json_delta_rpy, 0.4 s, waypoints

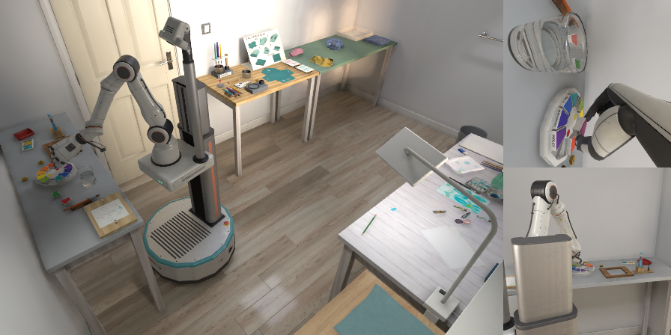R 486 -378 81, 29 -70 -65, 93 36 3, 22, tips 22 35 176, 21 94 178, 9 64 89, -14 61 80, -31 60 72. Base. Camera 835 1329 1196, -58 -51 -64, -66 75 0

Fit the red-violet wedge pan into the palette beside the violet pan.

{"arm": {"position": {"x": -29.4, "y": -42.8, "z": -9.9}, "rotation": {"roll": -0.3, "pitch": 0.5, "yaw": 0.4}, "grip": 0.05, "thumb": {"thumb_x": 1.0, "thumb_y": 11.1, "thumb_z": -2.6}, "index": {"index_x": 1.6, "index_y": -10.5, "index_z": -2.0}, "middle": {"middle_x": 0.0, "middle_y": -0.7, "middle_z": -0.2}, "ring": {"ring_x": -0.2, "ring_y": 0.4, "ring_z": -0.3}, "little": {"little_x": 0.6, "little_y": 0.0, "little_z": 0.0}}, "base": {"forward": 0.0, "left": -0.1, "turn_left": 0.0}}
